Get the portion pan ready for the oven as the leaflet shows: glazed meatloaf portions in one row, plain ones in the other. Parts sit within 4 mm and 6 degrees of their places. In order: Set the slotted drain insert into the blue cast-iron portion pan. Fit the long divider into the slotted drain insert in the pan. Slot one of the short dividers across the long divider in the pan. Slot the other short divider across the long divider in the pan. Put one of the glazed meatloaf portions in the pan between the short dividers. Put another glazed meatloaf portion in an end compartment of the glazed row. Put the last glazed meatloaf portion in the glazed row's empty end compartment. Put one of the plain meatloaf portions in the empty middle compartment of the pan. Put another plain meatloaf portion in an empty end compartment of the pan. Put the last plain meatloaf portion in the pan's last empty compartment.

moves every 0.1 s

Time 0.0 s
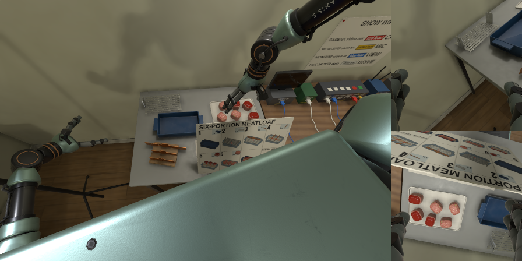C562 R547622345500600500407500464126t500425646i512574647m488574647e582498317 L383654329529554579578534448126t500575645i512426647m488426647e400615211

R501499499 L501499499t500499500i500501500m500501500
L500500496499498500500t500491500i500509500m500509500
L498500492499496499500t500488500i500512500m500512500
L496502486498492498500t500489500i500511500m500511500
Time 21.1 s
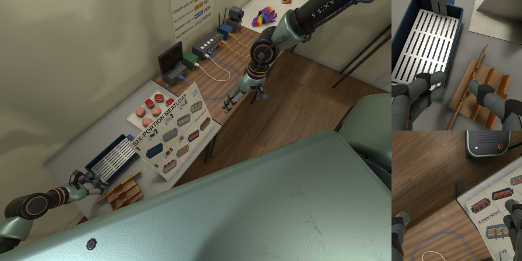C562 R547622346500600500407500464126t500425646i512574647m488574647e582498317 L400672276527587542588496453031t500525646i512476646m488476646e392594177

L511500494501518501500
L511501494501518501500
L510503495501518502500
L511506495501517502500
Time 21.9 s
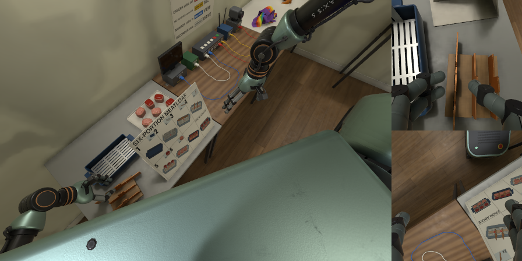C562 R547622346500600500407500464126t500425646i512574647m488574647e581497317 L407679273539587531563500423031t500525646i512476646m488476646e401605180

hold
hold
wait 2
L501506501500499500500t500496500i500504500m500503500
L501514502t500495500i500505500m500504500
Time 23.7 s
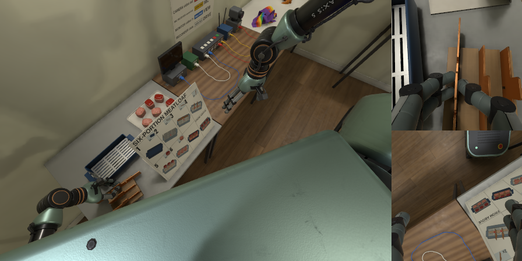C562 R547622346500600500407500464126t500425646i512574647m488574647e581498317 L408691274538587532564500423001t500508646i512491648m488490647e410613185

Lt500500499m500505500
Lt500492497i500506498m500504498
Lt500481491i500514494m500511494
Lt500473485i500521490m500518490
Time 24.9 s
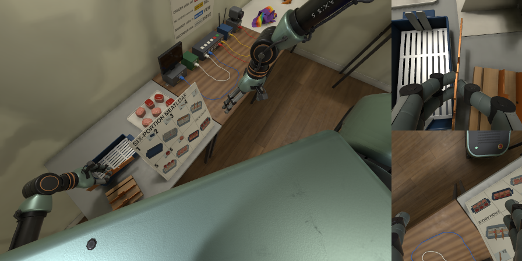C562 R547622346500600500407500464126t500425646i512574647m488574647e581498317 L401676290532587538572504431000t500506645i512493646m488493646e405613190

L484479543502491502500
L484479542501491501500
L486483536501491500500
L491496523501494500500
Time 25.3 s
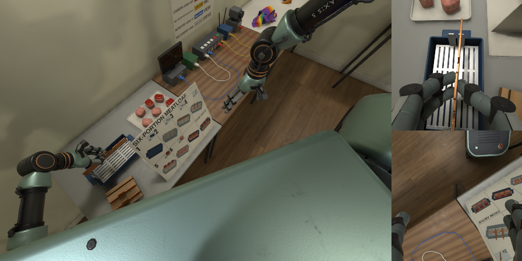C562 R547622345500600500407500464126t500425646i512574647m488574647e582497317 L394668307526586544580506441000t500506645i512493646m488493646e405617205

L497509509
L500508502
L500501500
hold
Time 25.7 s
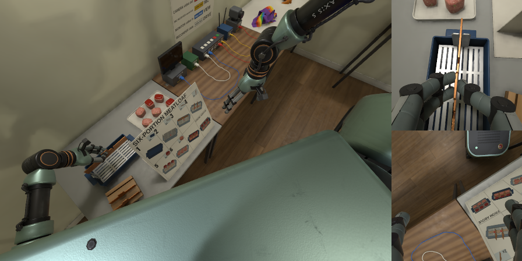C562 R547622345500600500407500464126t500425646i512574647m488574647e582497317 L394671309525586544581506441000t500506645i512493646m488493646e407619208

L500499499500499500500
hold
L501499499
hold
L501503499
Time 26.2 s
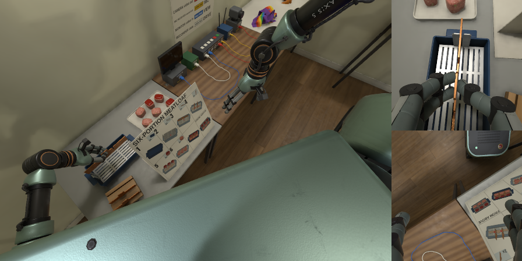C562 R547622345500600500407500464126t500425646i512574647m488574647e582497317 L394672309525586544581506442000t500506645i512493646m488493646e407619208

L501507499
L501510499
L501511499
L500511500
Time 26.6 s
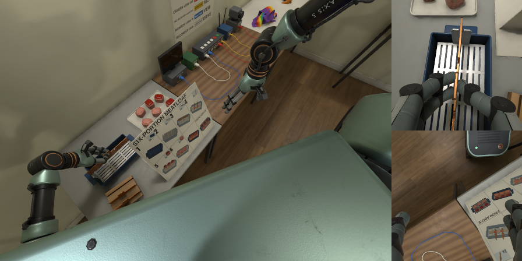C562 R547622345500600500407500464126t500425646i512574647m488574647e582497317 L394675309525586544581506442000t500506645i512493646m488493646e409620209

L500510500
L500508499t500475485i500523487
L501506498
L501505499
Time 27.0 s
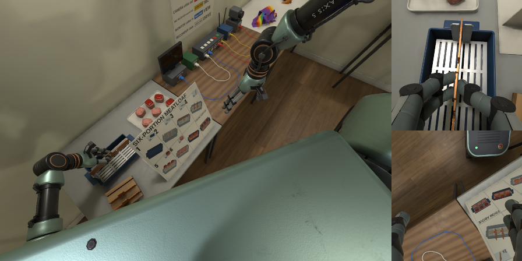C562 R547622345500600500407500464126t500425646i512574647m488574647e582497317 L394680309525586544581506442000t500506645i512493646m488493646e411621210

L500505499
L500506499
L500509499
L500512499
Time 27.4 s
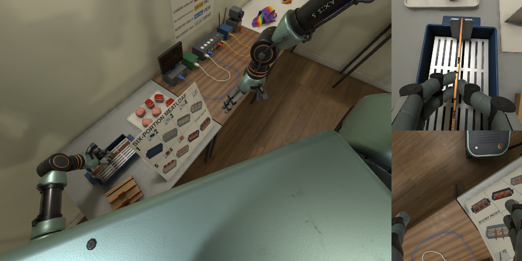C562 R547622345500600500407500464126t500425646i512574647m488574647e582497317 L394684309525586544581506442000t500506645i512493646m488493646e412622211

L500513499
L500513499
L501512499
L501507499500500501500
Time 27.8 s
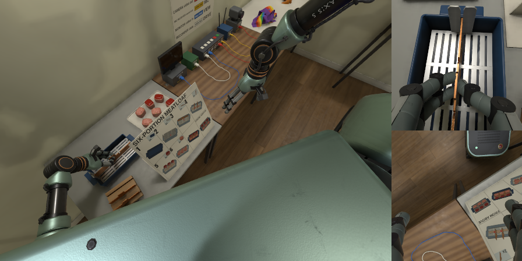C562 R547622345500600500407500464126t500425646i512574647m488574647e582497317 L394690309525586544581506442000t500506645i512493646m488493646e414623213

L500501499
hold
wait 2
Lt500481490i500518491m500516492
L500498499t500493497i500507497m500505498
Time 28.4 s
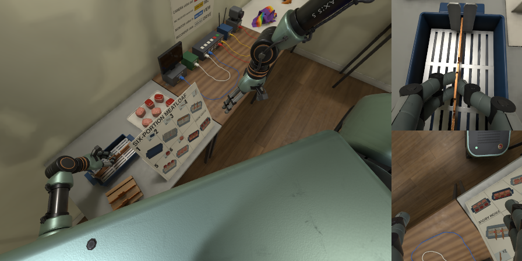C562 R547622345500600500407500464126t500425646i512574647m488574647e582497317 L394691309525587544581507442000t500506645i512493646m488493646e414623213

Lt500501500i500499500m500499500
L500496499t500502500i500498500m500498500
L501489499t500503500i500497500m500497500
L501481498t500503499i500496499m500496499
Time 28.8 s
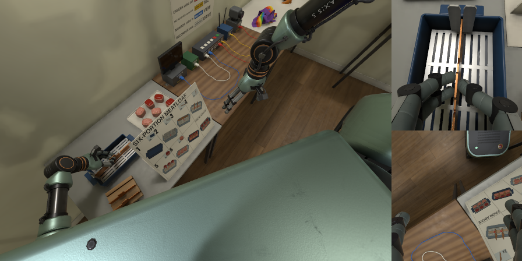C562 R547622345500600500407500464126t500425646i512574647m488574647e582497317 L394689309525587544581506442002t500510646i512490647m488490647e413623212

L502477490498501501500t500512500i500488500m500489500
L506476480495503503500t500513500m500489500
L510482466492505505500
L513489455490507507500
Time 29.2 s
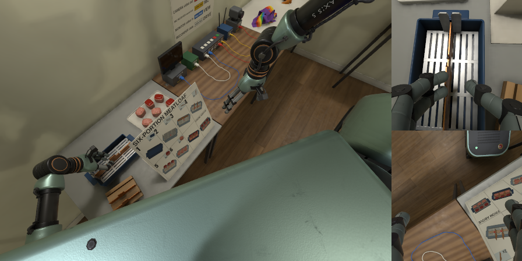C562 R547622345500600500407500464126t500425646i512574647m488574647e582497317 L396680300522590536578506438025t500522645i512480647m488480646e411620204

L514492450489508508500
L515493449488507509500
L515493449488507508500
L514494450488507508500
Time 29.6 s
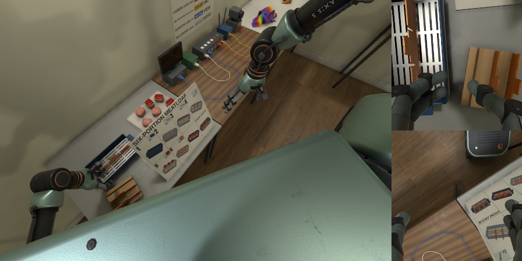C562 R547622345500600500407500464126t500425646i512574647m488574647e581498317 L403677278513597518570504429028t500523645i512478647m488478647e411616190

L514498453489507508500
L512502459490506507500
L508509475494503504500
L503515490497501501500
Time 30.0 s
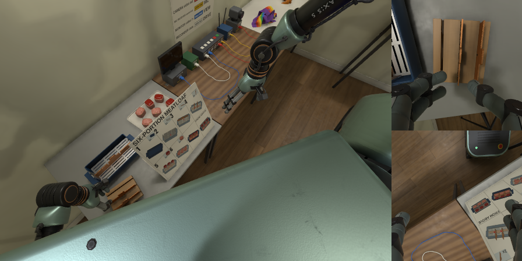C562 R547622346500600500407500464126t500425646i512574647m488574647e581498317 L407678262504600505564501423028t500523645i512478647m488478647e417614181

L501511498
L500503500
hold
hold
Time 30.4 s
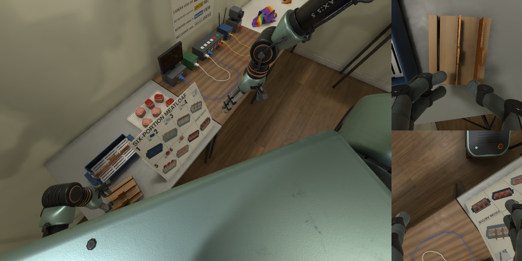C562 R547622346500600500407500464126t500425646i512574647m488574647e581497317 L408681261505600503564500423028t500523645i512478647m488478647e419615181

hold
hold
L500508500t500495500i500505500m500505500
L501518500500501501500
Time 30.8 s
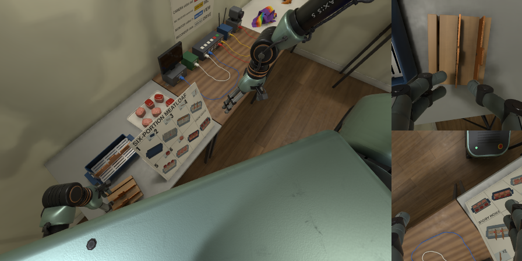C562 R547622346500600500407500464126t500425646i512574647m488574647e581498317 L408682261505600503564500423026t500522645i512479647m488479647e420616182

L501523500i500505500m500505500
L501523499t500495500i500505500m500505500
L500520499i500505500m500505500
L500516499t500496500i500505500m500505500
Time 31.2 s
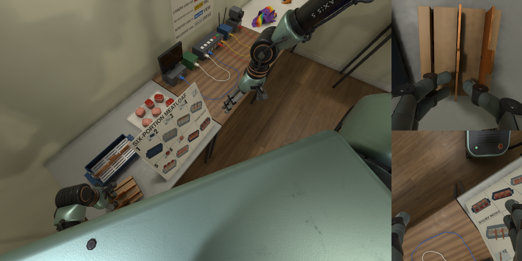C562 R547622346500600500407500464126t500425646i512574647m488574647e581497317 L408692261504600503563500423014t500516645i512485647m488485647e426619184

L500509499t500496500i500505500m500505500
Lt500496500i500505500m500505500
Lt500496500i500505500m500505500
Lt500496500i500506500m500505500
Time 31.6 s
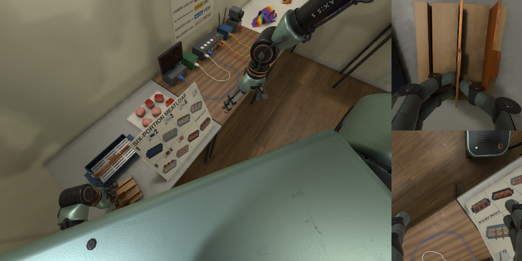C562 R547622346500600500407500464126t500425646i512574647m488574647e581498317 L408695261504600503563500423004t500512645i512491647m488491647e427620185

Lt500496500m500505500
Lt500499500i500501500m500501500
L500500499t500490495i500508496m500508496
Lt500480488i500516491m500515491
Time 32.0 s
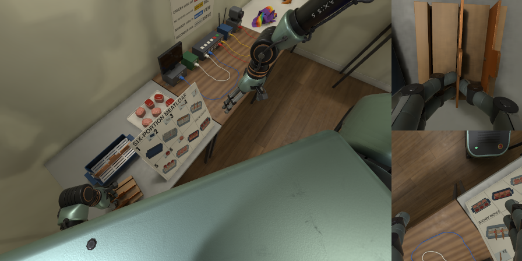C562 R547622346500600500407500464126t500425646i512574647m488574647e581498317 L408695261504600503563500423000t500510646i512493647m488493647e427620185

Lt500474484i500521488m500520489
hold
L500497499i500521489
L500489499
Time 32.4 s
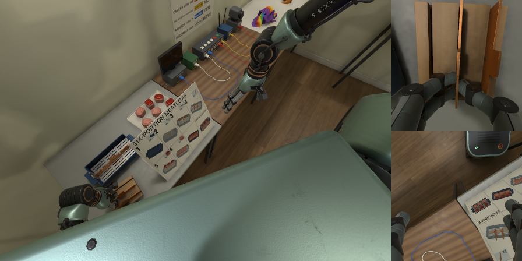C562 R547622346500600500407500464126t500425646i512574647m488574647e581497317 L408694261504600503563500423000t500508644i512494646m488494646e427620184

L500480500
L498475509501505500500
L495475519502511501500
L493481528502515501500
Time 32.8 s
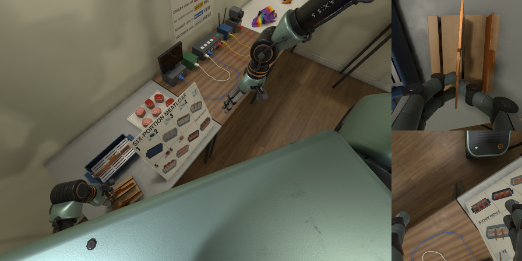C562 R547622346500600500407500464126t500425646i512574647m488574647e581498317 L407686264503600504559501419000t500508644i512494646m488494646e423619186

L491486534502517501500
L491490535502518501500
L491491535502519500500
L491492534502519500500
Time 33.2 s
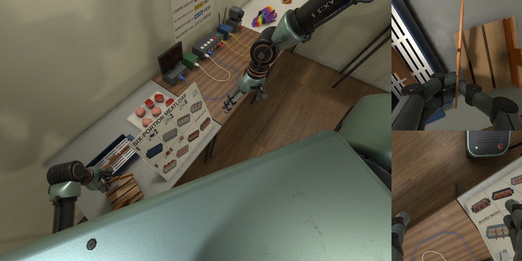C562 R547622345500600500407500464126t500425646i512574647m488574647e581497317 L402681281504600506533504406000t500508644i512494646m488494646e422624200

L490493535502519501500
L490494534501519501500
L491494535501519500500
L491494534501518500500
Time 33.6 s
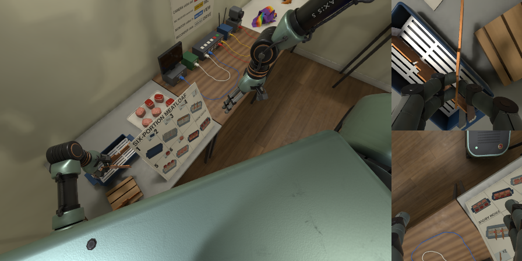C562 R547622345500600500407500464126t500425646i512574647m488574647e581497317 L398678296505600506504506400000t500508644i512494646m488494646e422626218

L491495534501518501500
L491496534501519501500
L491497534501519500500
L492500532501518500500
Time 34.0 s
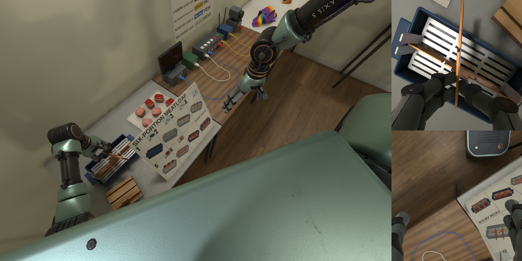C562 R547622345500600500407500464126t500425646i512574647m488574647e582497317 L394677312507600506476507403000t500508644i512494646m488494646e421623235

L493504528500516500500
L495510519500511500500
L497513509501505501500
L499509501
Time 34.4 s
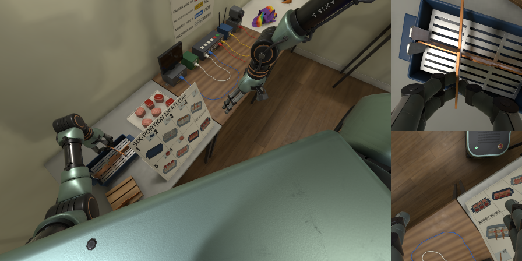C562 R547622345500600500407500464126t500425646i512574647m488574647e582497316 L391680320508600504460507409000t500508644i512494646m488494646e420620245

hold
L500499498500500500500
hold
hold
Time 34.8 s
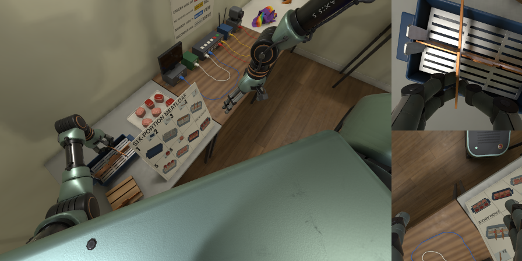C562 R547622345500600500407500464126t500425646i512574647m488574647e582497317 L391682321508600504459507409000t500508644i512494646m488494646e420620246

L502501500
L504503500
L504504499501501500500
L502504499
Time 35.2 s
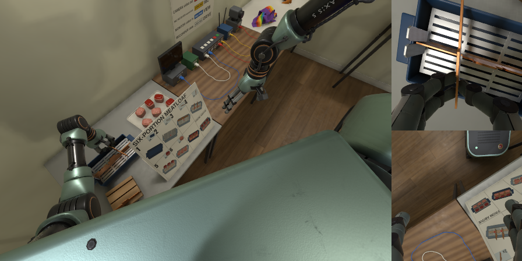C562 R547622345500600500407500464126t500425646i512574647m488574647e582497316 L392684321507600505459507409000t500508644i512494646m488494646e421620246

L500504499
L500505499500501500500
L501504501500506500500
L502503502500512500500
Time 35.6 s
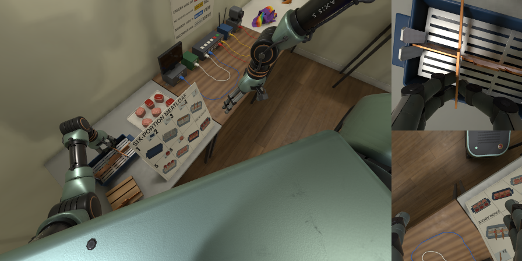C562 R547622345500600500407500464126t500425646i512574647m488574647e582497317 L392686321508600505455508411000t500508644i512494646m488494646e421620247

L502503503500514500500
L502505502500514500500
L502508501500509500500t500476486i500521488
L501511500
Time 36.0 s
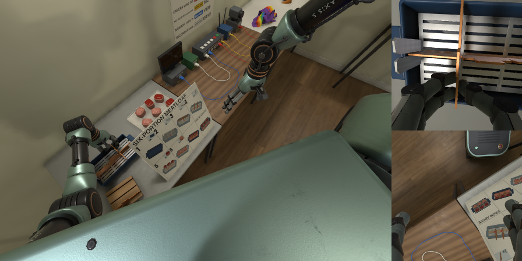C562 R547622345500600500407500464126t500425646i512574647m488574647e582497316 L393689323508600503439507421000t500508644i512494646m488494646e422619249

L500512499
L500511498
L500507498
hold
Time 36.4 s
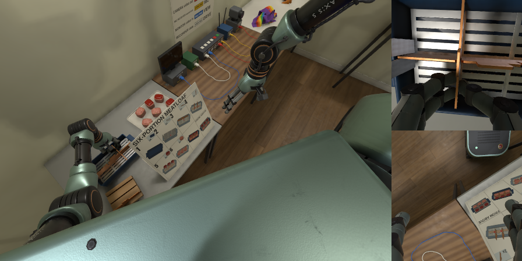C562 R547622345500600500407500464126t500425646i512574647m488574647e582497316 L393694323509600503439507421000t500508644i512495646m488494646e422618250

hold
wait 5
Lt500487494i500511495m500510496
L500498499t500501500i500501500m500501500
L500497499t500501500i500499500m500499500
